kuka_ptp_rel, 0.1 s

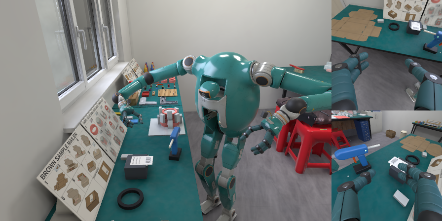R joints 46 65 -43 73 143 -68 -10, 508 -253 206, 12 90 -42, 99 -7 13, 50, tips 0 -34 146, 12 33 147, -12 33 147. L joints -21 76 26 124 95 -45 71, 395 370 268, 64 -45 -62, -58 -82 0, 82, tips 0 50 145, 12 -49 146, -12 -49 147. Torso joints 482. Base. Camera 1181 700 761, -64 -67 -39, -71 70 -4

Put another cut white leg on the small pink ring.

R: PTP_REL {A1 -0.10, A2 0.14, A3 0.05, A4 0.29, A5 0.02, A6 0.14, A7 0.05}
R: GRIP(50.3)
L: PTP_REL {A1 -0.19, A2 -0.13, A3 0.22, A4 0.07, A5 0.04, A6 -0.05, A7 -0.10}
L: GRIP(82.1)
